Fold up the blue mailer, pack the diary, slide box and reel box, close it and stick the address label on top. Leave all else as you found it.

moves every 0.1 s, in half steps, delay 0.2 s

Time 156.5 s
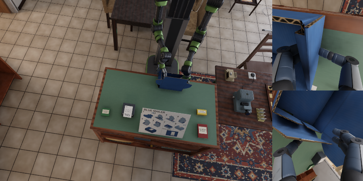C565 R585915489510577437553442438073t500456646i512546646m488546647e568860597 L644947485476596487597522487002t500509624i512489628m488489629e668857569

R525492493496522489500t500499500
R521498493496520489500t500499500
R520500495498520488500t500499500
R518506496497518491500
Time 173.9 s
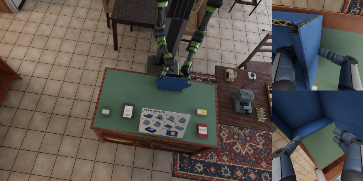C565 R586917489476590464472458413080t500450646i512548646m488548647e573857578 L643947485476596487597523487002t500507624i512488630m488488630e668857569

R474468516487474505500 L470482487
R461458529483468506500 L461488480
R448448540480464509500 L455496474
R440440547479462512500 L451498471t500487492i500515491
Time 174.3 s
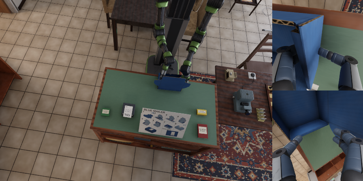C565 R583912489479588457484453413081t500450646i512549647m488548647e572858581 L640944484475596487596523487002t500508625i512488631m488488631e668857569

R436434553480462516500 L451500469501502502500
R435430555483462519500 L451498469
R434428558487462524500 L453498470
R431428556490464527500 L453498470
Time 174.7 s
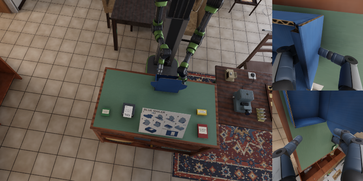C565 R572900498486579441510442419081t500450646i512549647m488548647e567860601 L630944478475596487596523486002t500508625i512488631m488488631e662853559

R433430556494466530500 L456498473
R433432551499468532500 L462498475
R436436548502470535500 L475498483
R439438543507472538500
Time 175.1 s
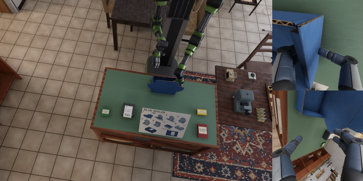C565 R561889506487575435533442426081t500450646i512549647m488548647e566860611 L623944473475596487596523486002t500508625i512488631m488488631e657849553

R444444539510474539500
R449446535513474538500
R455452533515476537500
R456456531517478536500
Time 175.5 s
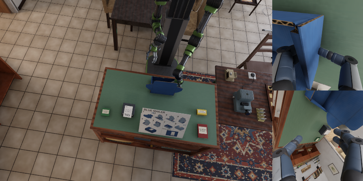C565 R551879513482574435557454432081t500450646i512549647m488548647e566859618 L621944471475596487596523486002t500508625i512488631m488488631e654847549

R459460527519480536500
R461464527523480534500
R466466525522480532500
R470470523523482530500
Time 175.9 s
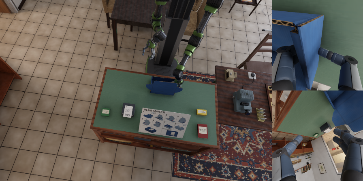C565 R542870519474577442575478438081t500450646i512549647m488548647e566858619 L621944471475596487596523486002t500508625i512488631m488488631e654847549

R474474522522484526500
R476476523519486523500
R478476527515490518500
R482478528511492513500
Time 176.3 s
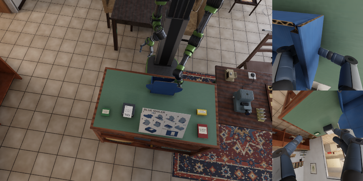C565 R537866522468579448583497444081t500450646i512549647m488548647e566858619 L621944471475596487596523486002t500508625i512488631m488488631e654847549

R488486521507496508500
hold
hold
hold
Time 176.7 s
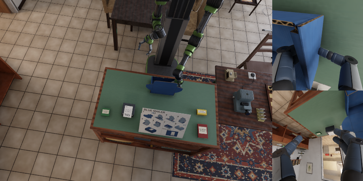C565 R534863526464580452585507448081t500450646i512549647m488548647e566858621 L621944471475596487596523486002t500508625i512488631m488488631e654847549

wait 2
R501498504
R502498506
hold
R504498505
hold
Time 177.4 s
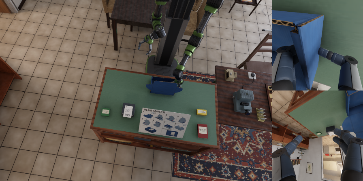C565 R534863526464580452585507448081t500450646i512549647m488548647e566858621 L621944471475596487596523486002t500508625i512488631m488488631e654847549

hold
hold
R501498502 L503502501
L503506501
L503508501
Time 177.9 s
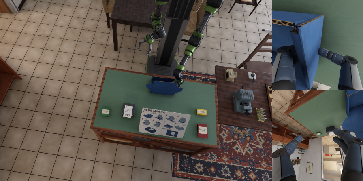C565 R534863527464580452585507448081t500450646i512549647m488548647e566858622 L621944471475596487596523486002t500508625i512488631m488488631e654847549

L501510502t500487490m500516490
hold
hold
hold
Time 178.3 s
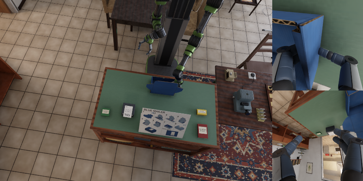C565 R534863527464580452585507448081t500450646i512549647m488548647e566858621 L621946471475596487596523486002t500508625i512488631m488488631e654846548

hold
Lt500493496i500508496m500508496
Lt500500501i500501500m500501500
Lt500501500i500499500m500499500
Lt500502500i500498500m500498500
Lt500503499i500497499m500497499
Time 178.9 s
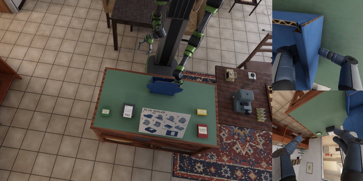C565 R534863527464580452585507448081t500450646i512549647m488548647e566858621 L621946471475596487596524486005t500509626i512487632m488487632e653846547

Lt500509501i500492499m500492499
Lt500516503i500487499m500487499
Lt500512503i500491500m500491500
Lt500507502m500496500
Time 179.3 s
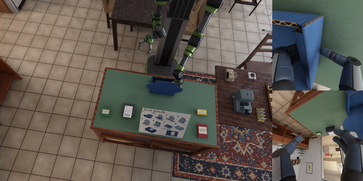C565 R534863527464580452585507448081t500450646i512549647m488548647e566858621 L621946471475596487596523486017t500515626i512482631m488482631e653846547

hold
Lt500501501
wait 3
L503488501
L504468501
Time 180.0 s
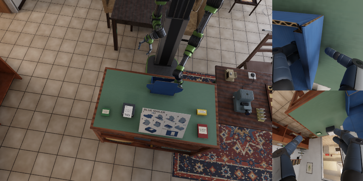C565 R534863527464580452585507448081t500450646i512549647m488548647e566858621 L621946471475596487596523486034t500526629i512475631m488475631e653846547

L505450502
L505438502
L505428502
L505420502
